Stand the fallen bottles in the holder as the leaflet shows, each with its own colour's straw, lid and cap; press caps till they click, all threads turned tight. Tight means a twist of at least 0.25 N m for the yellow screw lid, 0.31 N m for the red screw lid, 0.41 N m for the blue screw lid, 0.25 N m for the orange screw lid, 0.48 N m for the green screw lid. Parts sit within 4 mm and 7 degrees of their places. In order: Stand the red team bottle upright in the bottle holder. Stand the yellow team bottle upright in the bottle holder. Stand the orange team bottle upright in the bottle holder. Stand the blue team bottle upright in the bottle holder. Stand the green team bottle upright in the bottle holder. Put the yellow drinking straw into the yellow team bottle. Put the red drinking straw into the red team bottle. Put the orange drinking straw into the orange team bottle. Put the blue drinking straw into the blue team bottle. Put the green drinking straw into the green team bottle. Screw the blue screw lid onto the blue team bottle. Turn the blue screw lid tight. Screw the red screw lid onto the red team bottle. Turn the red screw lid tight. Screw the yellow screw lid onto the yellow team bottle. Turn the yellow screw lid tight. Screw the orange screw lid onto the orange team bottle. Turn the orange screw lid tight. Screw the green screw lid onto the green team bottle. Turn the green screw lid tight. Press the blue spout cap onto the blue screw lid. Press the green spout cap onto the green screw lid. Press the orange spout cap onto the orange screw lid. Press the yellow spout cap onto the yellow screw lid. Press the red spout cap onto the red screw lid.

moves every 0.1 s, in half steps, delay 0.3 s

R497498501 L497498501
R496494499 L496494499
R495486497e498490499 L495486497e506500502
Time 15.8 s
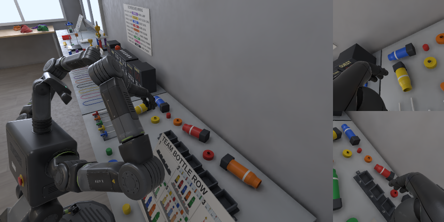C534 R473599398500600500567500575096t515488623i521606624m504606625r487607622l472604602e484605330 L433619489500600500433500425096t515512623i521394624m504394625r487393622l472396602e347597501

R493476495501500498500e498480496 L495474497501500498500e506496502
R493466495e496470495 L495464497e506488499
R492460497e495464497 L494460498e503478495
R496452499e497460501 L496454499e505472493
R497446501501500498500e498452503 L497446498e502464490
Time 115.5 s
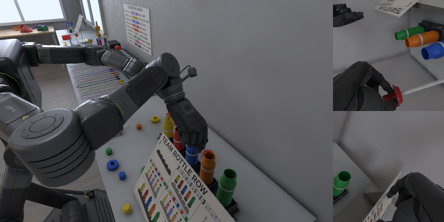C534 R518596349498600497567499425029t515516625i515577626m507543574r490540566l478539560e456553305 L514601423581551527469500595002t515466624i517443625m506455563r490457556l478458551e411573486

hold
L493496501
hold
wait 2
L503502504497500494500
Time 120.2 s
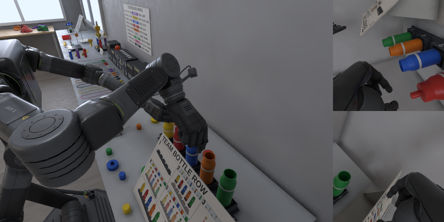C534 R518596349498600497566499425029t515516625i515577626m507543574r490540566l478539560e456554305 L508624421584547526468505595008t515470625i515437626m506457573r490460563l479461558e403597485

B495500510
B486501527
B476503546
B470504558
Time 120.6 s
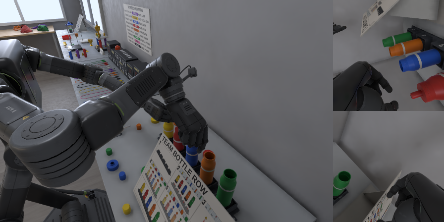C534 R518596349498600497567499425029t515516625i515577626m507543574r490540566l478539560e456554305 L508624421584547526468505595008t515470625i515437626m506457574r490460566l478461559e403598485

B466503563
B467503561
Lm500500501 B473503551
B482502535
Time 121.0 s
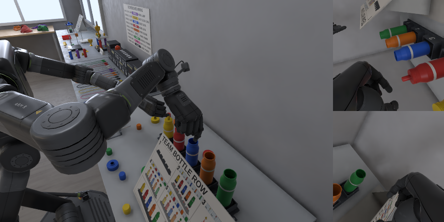C534 R516596364499600497575499433029t515516625i515577626m507543574r490540566l478539560e459553313 L497624434581547535457505590008t515470625i515437626m506457574r490460566l478461559e385598486

B492500515
hold
hold
hold
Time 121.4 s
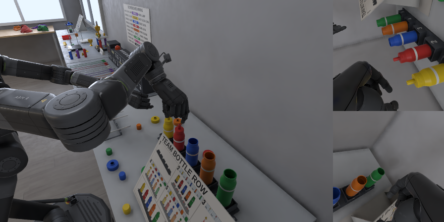C534 R508595382499600497584499445029t515516625i515577626m507543574r490540566l478539560e460554324 L479624449575547547445505583008t515470625i515437626m506457574r490460566l478461559e362597483

hold
hold
hold
hold
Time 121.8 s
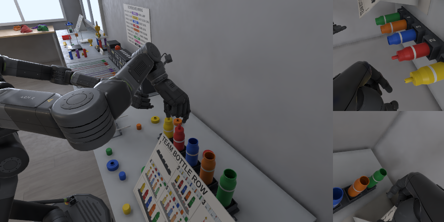C534 R509596383499600497584499446029t515516625i515577626m507543574r490540566l478539560e461554324 L480625450574547547444505583008t515470625i515437626m506457574r490460566l478461559e361597483

hold
hold
hold
R474504524503484503500t500503500i500495500 L466484515492490503500
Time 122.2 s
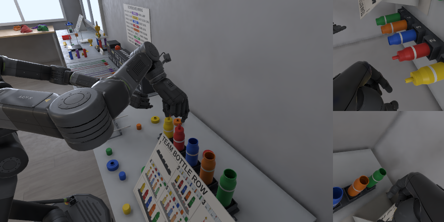C534 R509596383499600497584499445029t515516625i515577626m507543574r490540566l478539560e461554324 L479624449574547547444505583008t515470625i515437626m506457574r490460566l478461559e361598483

R451510550506468506500t500509500i500490500 L435472532480480506500
R432516573509452508500t500512500i500493500 L412460548470468510500
R426518582510442507500t500510500i500492500 L405458552463462515500
R422522586511432508500t500504500 L399452558456454516500
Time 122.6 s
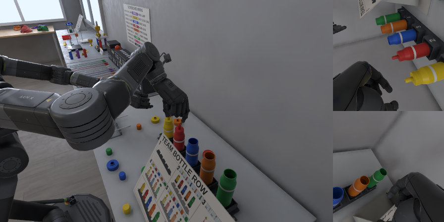C534 R508596384499600497585500448028t515517625i515576626m507543574r490540566l478539560e461554324 L478624450573548548443506582008t515470625i515437626m506457574r490460566l478461559e360598484

R421522588513426510500t500502499i500494499 L396452561451448519500
R421522588511424511500t500501500i500499499 L396452561449444521500e455500529
R421522588511424508500 L396454561449444521500e462492527
R421524590510422507500i500501500 L395452563449444521500
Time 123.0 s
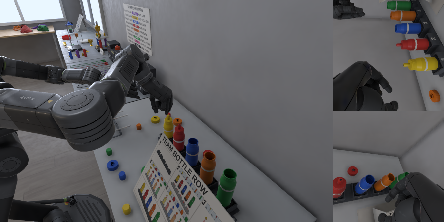C534 R494600400494600502598507484012t515528625i515566626m507543574r490540566l478539560e461555325 L459617461556566550424517563008t515470625i515437626m506457575r490460566l478461559e348601492

R418524593511420505500e509506531 L392452565447444521500
R414526592510420504500e511508538 L394454564449446521500
R410530591510422501500e511508546 L398456563454450519500
R404538591508422500500 L403460560458456518500
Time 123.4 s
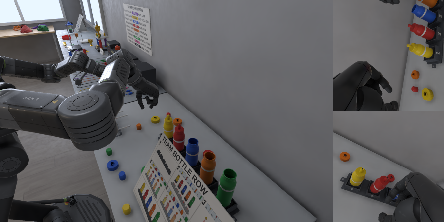C534 R479605417486599503593512535010t515529625i515564625m507543574r490540566l478539560e462557328 L439608472529587539405521524008t515470625i515437626m506457575r490460566l478461559e340601497

R400540589508424497500 L410462555463462515500
R394546587508428491500 L420468548471468513500
R391552581508434489500 L433472538479476510500
R388556575507440484500 L457482522487486507500
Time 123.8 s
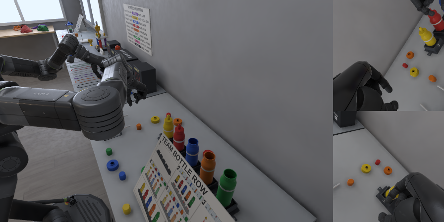C534 R462611435483599500562510578010t515529625i515564625m507543574r490540566l478539560e465558337 L418600484509598515402511486008t515470625i515437626m506457575r490460566l478461559e331598502

R388562570507444481500e495530601
R387564566507448479500
R388564561508454477500 L500498500500500500500
R388562558508458474500
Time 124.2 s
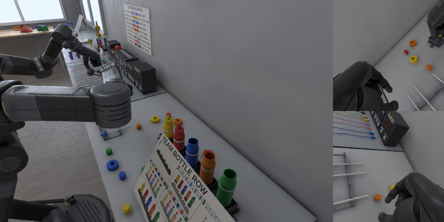C534 R442621452491600498521504598010t515529625i515564625m507543574r490540566l478539560e466564354 L405596491501600500405501468008t515470625i515437626m506457575r490460566l478461559e324596506

R386564557509462473500 L499498499
R385566558509466470500
R385566558511468469500
R386568557511472466500
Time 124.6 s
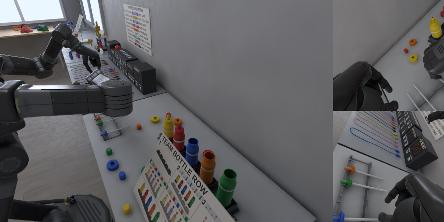C534 R421634465507600502488499599010t515529625i515564625m507543574r490540566l478539560e463571375 L405596491500600500405500468008t515470625i515437626m506457575r490460566l478461559e325596506

R391568556512474467500
R400566551512478470500
R417562542512482473500
R438562529509488476500e427564535
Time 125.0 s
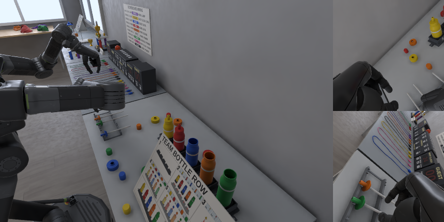C534 R399648477526596511466498594010t515529625i515564625m507543574r490540566l478539560e451581396 L405596491500600500405500468008t515470625i515437626m506457575r490460566l478461559e325596506

R461556518507492481500e444534529
R483538506504496490500e471502522
Re489488514
hold
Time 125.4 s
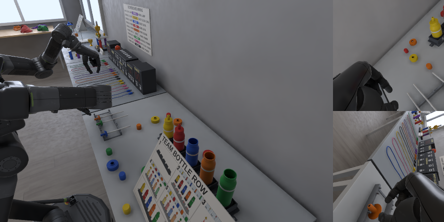C534 R382660487541588522454500589010t515529625i515564625m507543574r490540566l478539560e434592410 L405596491500600500405500468008t515470625i515437626m506457575r490460566l478461559e325596506

hold
hold
hold
R501498496
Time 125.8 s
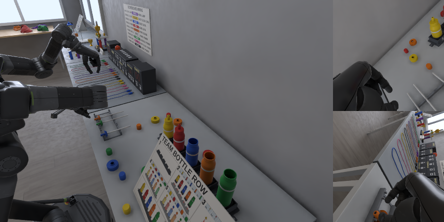C534 R380665488545586524452501588010t515529625i515564625m507543574r490540566l478539560e430593413 L405596491500600500405500468008t515470625i515437626m506457575r490460566l478461559e325596506

L501496496
R501498496
hold
hold
hold
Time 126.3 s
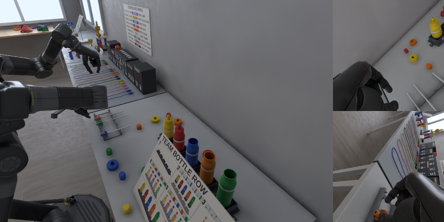C534 R380665488545586524452500588010t515529625i515564625m507543574r490540566l478539560e430593413 L405596491500600500405500468008t515470625i515437626m506457575r490460566l478461559e325596506

R517510508
R533522518e503494500
R541528521e503492503
R534524519e500490506
R527524515e496492507
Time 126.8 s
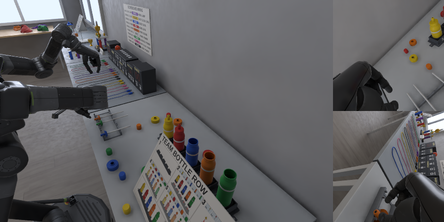C534 R382667489545586524452501588010t515529625i515564625m507543574r490540566l478539560e430593413 L405595491500600500405500468008t515470625i515437626m506457575r490460566l478461559e325596506

R521520512e493488510
R517516508e492486511
R514512505e493484513
R511508503e494490509
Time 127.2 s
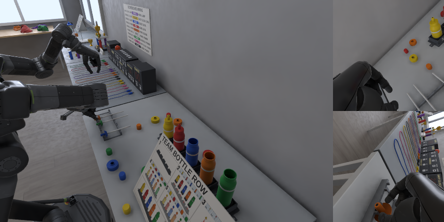C534 R389672493545586524452501588010t515529625i515564625m507543574r490540566l478539560e430591414 L405595491500600500405500468008t515470625i515437626m506457575r490460566l478461559e325596506

Re499492504
hold
hold
hold
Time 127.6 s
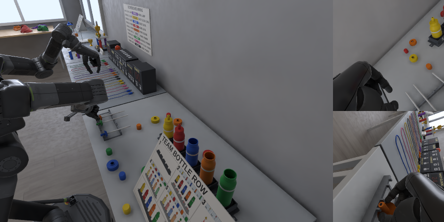C534 R391675494545586524452501588010t515529625i515564625m507543574r490540566l478539560e429589416 L405595491500600500405500468008t515470625i515437626m506457575r490460566l478461559e325596506

Rt500506500i500496500
hold
Rt500506500i500495500
Rt500501499i501495500
Ri501495500
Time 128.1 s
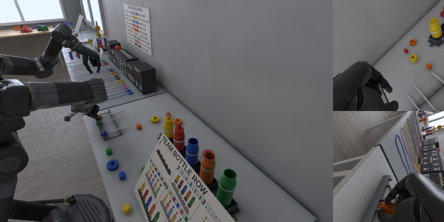C534 R391675494545586524452500588008t515530625i515563625m507543574r490540566l478539560e429588416 L405595491500600500405500468008t515470625i515437626m506457575r490460566l478461559e325596506

Rt500505499i500498499
Rt501512497i501493497m500500499r500500498l501500498
Rt502517495i502489495m500500497r500500497
Rt502517494i502487495r500500497l501501497
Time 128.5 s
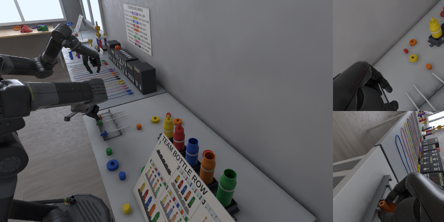C534 R392675494545586524452500588004t515532625i516559626m507543574r490540566l478539560e429588416 L405595491500600500405500468008t515470625i515437626m506457575r490460566l478461559e325596506

Rt502516495m500500497r500500497
R499494499m500500497r500500497l501500497
R499486499m500500497r500500497l500500498e506502494
R499480499m500500497r500500497l500500498e508504491
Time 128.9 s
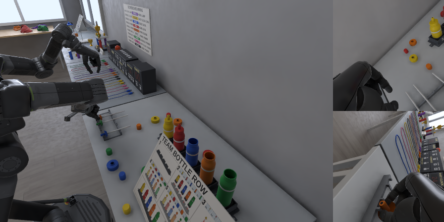C534 R392675494545586524452500588001t515535624i516558625m507543571r490540563l479539557e429588416 L405595491500600500405500468008t515470625i515437626m506457575r490460566l478461559e325596506

R500478497m500500497r500501497l500500498e510500493
R500482497e508498494
R500488497t501515495m500500497r500501498l500501498
R500494497
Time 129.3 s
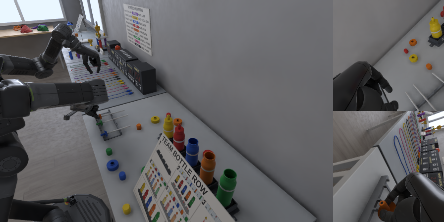C534 R391673495545586524452500588001t515535624i516558625m507544567r490540560l479540554e430589415 L405595491500600500405500468008t515470625i515437626m506457575r490460566l478461559e325596506

hold
Rm500501498r499501499l500501499
R501492496501500501500
R511464491499504504500e522492485
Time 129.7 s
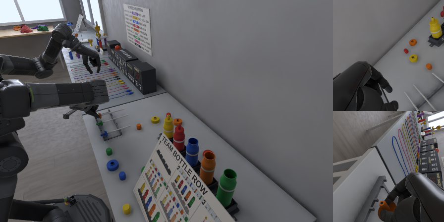C534 R391671494545586524452501588001t515535624i516558625m507544564r490541557l478541552e431588415 L405595491500600500405500468008t515470625i515437626m506457575r490460566l478461559e325596506

R525434483494510509500e541474478
R550424468489520514500e556454471
R569432455483526520500e566448458
R584442448483530523500e567450448
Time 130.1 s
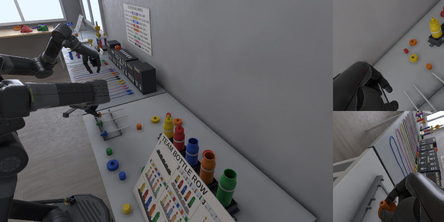C534 R392667494544587523454500589002t515535624i516558625m507545563r490542557l478541551e432588414 L405595491500600500405500468008t515470625i515437626m506457575r490460566l478461559e325596506

R587448445482532524500 L500498497
R587454442483532523500
R587456442483534523500
R588458441485534521500
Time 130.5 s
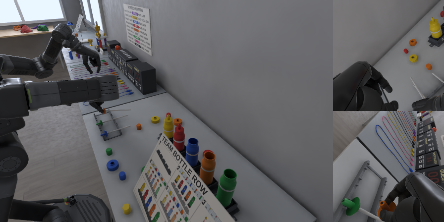C534 R406655485534594507469504595002t515535624i516558625m507545563r490542557l478541551e445579405 L405595491500600500405500468008t515470625i515437626m506457575r490460566l478461559e325596506

R591456440488536521500
R591458441489534520500
R594458438492536520500
R595456436493538518500
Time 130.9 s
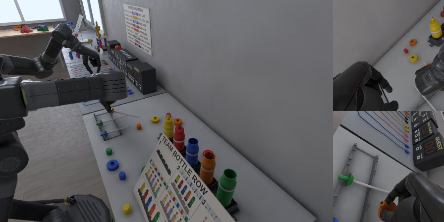C534 R422646473519598491491511599002t515535624i516558625m507545563r490542557l478541551e455570392 L405596491500600500405500468008t515470625i515437626m506457575r490460566l478461559e325596506

R594456435495540517500
R592456436496538516500
R591458435499540513500
R588456438502540510500
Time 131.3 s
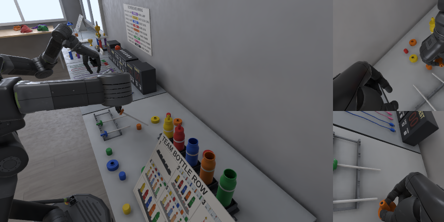C534 R440638460502599484514515598002t515535624i516558625m507545563r490542557l478541551e463564376 L405596491500600500405500468008t515470625i515437626m506457575r490460566l478461559e325596506

R584460439502540507500
R578460442504542507500
R574462444507542504500
R567464445507540501500e495484436
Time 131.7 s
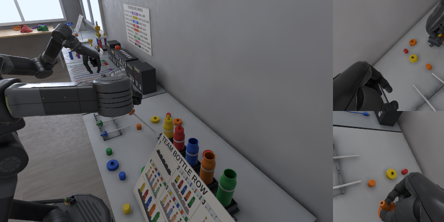C534 R457630448490598485538518591002t515535624i516558625m507545563r490542557l478541551e466561359 L405596491500600500405500468008t515470625i515437626m506457575r490460566l478461559e325596506

R563466447508540500500
R556466451508540500500t503515495r500501499
R553468454508542497500
R550470457510542496500
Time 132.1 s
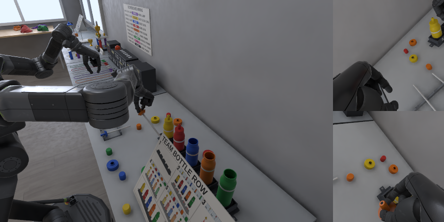C534 R472623437484598494562515577002t515535624i516558625m507545563r490542557l478541551e466558344 L405596491500600500405500468008t515470625i515437626m506457575r490460566l478461559e325596506

R546472458511540494500
R542472460511540494500
R538474461510538493500
R535476464511538491500
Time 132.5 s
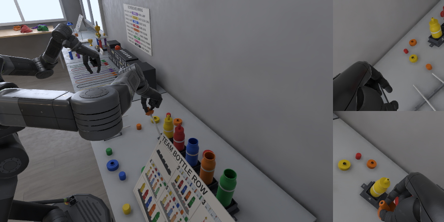C534 R482618428485599505581509558002t515535624i516558625m507545563r490543556l478541551e464557334 L405595491500600500405500468008t515470625i515437626m506457575r490460566l478461559e325596506

R533478466511538491500
R532478467513540490500
R528478468513540490500
R528480468513540490500e496498487
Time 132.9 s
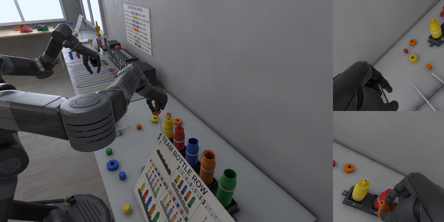C534 R491613421493598516594501535002t515535624i516558625m507545563r490543556l478541551e462558327 L405596491500600500405500468008t515470625i515437626m506457575r490460566l478461559e325596506

R526480470513540490500e496494487
R526480473513538490500
R524482473513538490500
R522480474511538488500
